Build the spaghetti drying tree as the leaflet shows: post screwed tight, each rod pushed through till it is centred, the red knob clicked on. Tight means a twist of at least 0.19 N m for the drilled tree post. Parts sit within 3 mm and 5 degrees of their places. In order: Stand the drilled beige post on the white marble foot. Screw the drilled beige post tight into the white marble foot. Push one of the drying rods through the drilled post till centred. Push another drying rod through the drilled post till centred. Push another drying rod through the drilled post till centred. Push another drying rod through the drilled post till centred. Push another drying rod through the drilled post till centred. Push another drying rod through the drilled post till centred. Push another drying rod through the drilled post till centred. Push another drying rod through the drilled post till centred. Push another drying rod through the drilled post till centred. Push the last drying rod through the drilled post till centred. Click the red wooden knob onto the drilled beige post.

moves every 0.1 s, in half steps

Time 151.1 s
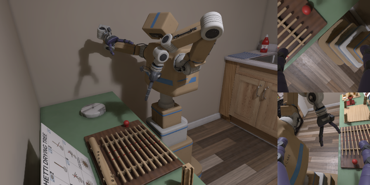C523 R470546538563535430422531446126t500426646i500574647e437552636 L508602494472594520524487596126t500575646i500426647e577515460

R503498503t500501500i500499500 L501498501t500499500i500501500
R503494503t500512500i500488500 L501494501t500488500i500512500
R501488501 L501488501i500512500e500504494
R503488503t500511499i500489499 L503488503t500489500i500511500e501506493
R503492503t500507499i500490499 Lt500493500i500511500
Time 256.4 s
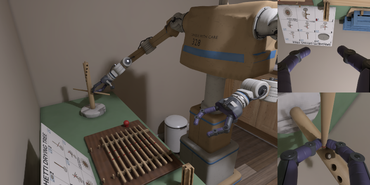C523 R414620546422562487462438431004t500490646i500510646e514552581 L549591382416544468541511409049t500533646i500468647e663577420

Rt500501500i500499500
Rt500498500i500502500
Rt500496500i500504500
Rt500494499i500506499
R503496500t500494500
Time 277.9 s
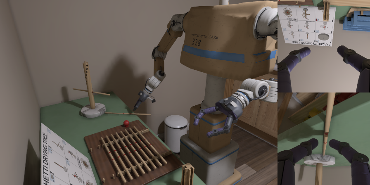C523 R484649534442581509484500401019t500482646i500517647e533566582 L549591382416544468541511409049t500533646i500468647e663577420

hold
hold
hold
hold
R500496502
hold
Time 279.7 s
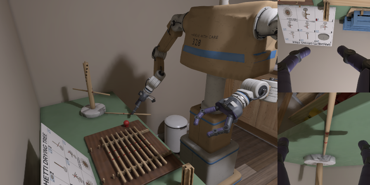C523 R484649534442581509484500401126t500426646i500573647e533566582 L549591382416544468541511409049t500533646i500468647e663577420

hold
Rt500501500
Rt500513500i500489500 Lt500488500i500512500
hold
Rt500511500i500489500 Lt500488500i500512500
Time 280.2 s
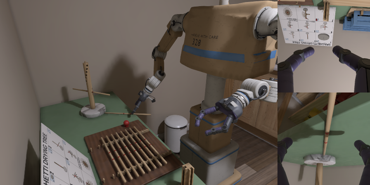C523 R484649534442581509484500401111t500436646i500563647e533566582 L549591382416544468541511409029t500523646i500477647e663577420

Rt500508499i500490499 Lt500496499i500507498
Rt500506500i500490500 Lt500489496i500518494
Rt500506500i500490500 Lt500496499i500507498
Rt500506500i500489500 Lt500489496i500516494
Rt500507500i500489498 Lt500502501i500499501
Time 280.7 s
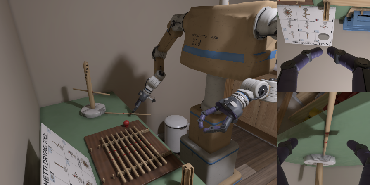C523 R484649534442581509484500401086t500446646i500549647e533566582 L549591382416544468541511409002t500512643i500493642e663577420

Rt500507500i500489494 Lt500504502i500492503
Rt500508500i500488488
Rt500508498i500488486 Li500492503
Rt500508495i500489489
Rt500508491i500490494
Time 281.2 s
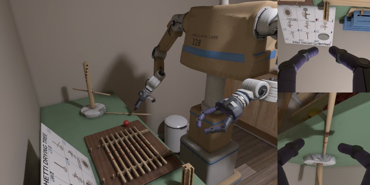C523 R484649534442581509484500401055t500458643i500530632e533566582 L549591382416544468541511409018t500517646i500483646e663577420

Rt500509489i500490498
Rt500511489i500489500
Rt500509492i500495500
Rt500507496i500495500
Rt500505499
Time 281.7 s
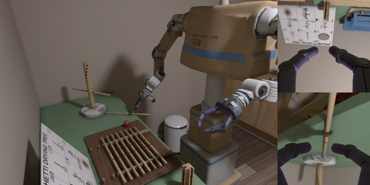C523 R484649534442581509484500401031t500472630i500520631e533566582 L549591382416544468541511409018t500517646i500483646e663577420

Rt500505500
Rt500507500
Rt500504499i500498499
Rt500504498i500495497
Rt500499500i500499500
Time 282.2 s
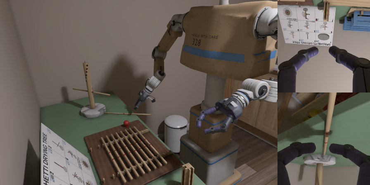C523 R484649534442581509484500401020t500479629i500516629e533566582 L549591382416544468541511409018t500517646i500483646e663577420

Rt500502499i500496498
R494500501t500502501i500503501
R477506502i500503501
R467508502500502500500
R463510501
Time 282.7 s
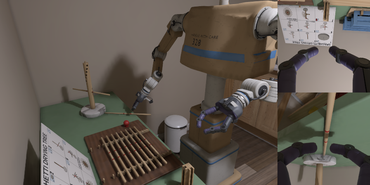C523 R479651535442581510483500401020t500481630i500518630e533567581 L549591382416544468541511409018t500517646i500483646e663577420

R463510501
R463508501
R465510502
R471512501
R480514500
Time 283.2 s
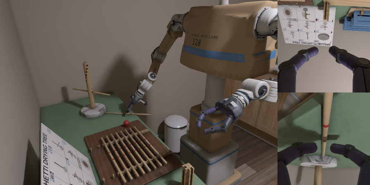C523 R470655535442581510483500401020t500481630i500518630e532569578 L549591382416544468541511409018t500517646i500483646e663577420

R488516500
R498518500
R502520500
R502516500
hold
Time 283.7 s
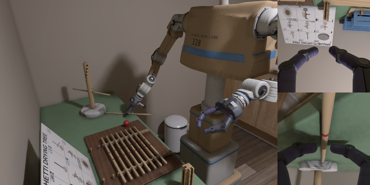C523 R468660535442581510483500401020t500481630i500518630e532571574 L549591382416544468541511409018t500517646i500483646e663577420

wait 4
L504498499
hold
hold
hold
R502498500
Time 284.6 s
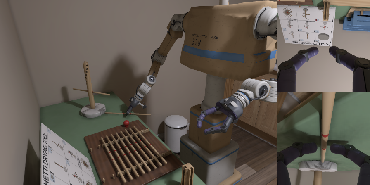C523 R468660535442581510483500401020t500481630i500518630e532571574 L550591382416544468541511409018t500517646i500483646e663577420

R502500500
R502502498
R502504498
R502504500
R502502500
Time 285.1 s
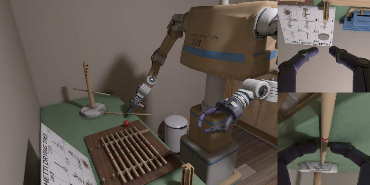C523 R468662535442581510484500401020t500481630i500518630e532572573 L550591382416544468541511409018t500517646i500483646e663577420

R502502500500500502500
R502502500
R502502498
R502496500
Rt500500501
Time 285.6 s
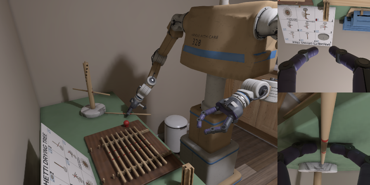C523 R468662535441580510484500401020t500481630i500518630e532572573 L550591382416544468541511409018t500517646i500483646e663577420

hold
R502498498
hold
hold
Rt500505500i500495500
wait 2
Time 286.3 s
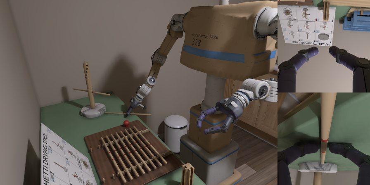C523 R468662535441581510484500401014t500485630i500515630e532572573 L550591382416544468541511409018t500517646i500483646e663577420

Rt500503500i500495500
Rt500503500i500495500
Rt500503500i500495500
Rt500503500i500495500
R502498500t500500499i500498499
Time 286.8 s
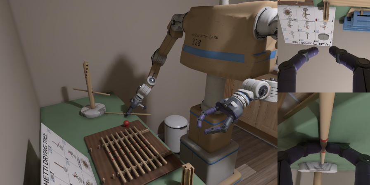C523 R468662535441581510484500401005t500489630i500510631e532572573 L550591382416544468541511409018t500517646i500483646e663577420

Rt500501498i500496497
hold
Rt500503498i500495497
R502498500
R502500500t500503499i500496498
Rt500502500i500498499
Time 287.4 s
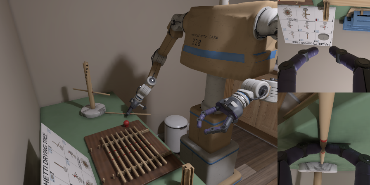C523 R468662535441580510483500401005t500488629i500509630e532572572 L550591382416544468541511409018t500517646i500483646e663577420

hold
Ri500497499
Ri500496498
Rt500503499i500495498
hold
Ri500494498
Ri500494497
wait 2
R502494500
R504490501
R504486501i500495498
R506482499t500502499i500497499
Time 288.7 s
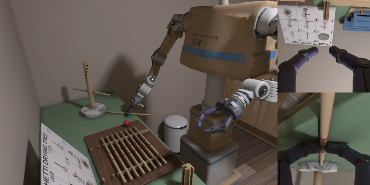C523 R469661535442581509484500401004t500488630i500509630e532572573 L550591382416544468541511409018t500517646i500483646e663577420

R506476501i500498499
R506472503
R506468509494502501500
R508464514485502503500
R507460516483502503500
